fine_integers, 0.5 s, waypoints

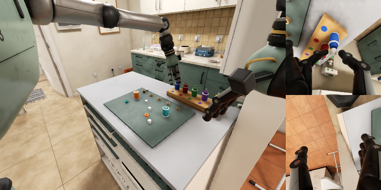R 446 -190 245, 0 0 -100, 0 100 0, 126, tips 0 -75 145, 23 74 147, 0 74 147, -23 74 147. L 719 328 115, 23 -26 -94, 71 70 -3, 24, tips 0 22 145, 23 -95 135, 0 -20 147, -23 -94 136. Base. Camera 211 -253 422, 36 79 -49, 90 -44 -5
44620,-19002,24451,-5,-31396,6,12610,0,-7530,14509,2303,7363,14674,0,7363,14674,-2303,7363,14674,71913,32771,11511,10750,26035,-2295,2404,0,2164,14487,2303,-9487,13519,0,-2010,14670,-2303,-9431,13626,0,0,0

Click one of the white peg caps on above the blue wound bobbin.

44612,-19002,24455,-5,-31394,-6,12610,0,-7528,14510,2303,7360,14675,0,7360,14675,-2303,7360,14675,71211,31951,13385,10748,26035,-2296,2585,0,2218,14481,2303,-10276,12902,0,-2066,14668,-2303,-9987,13177,7,-11,-2
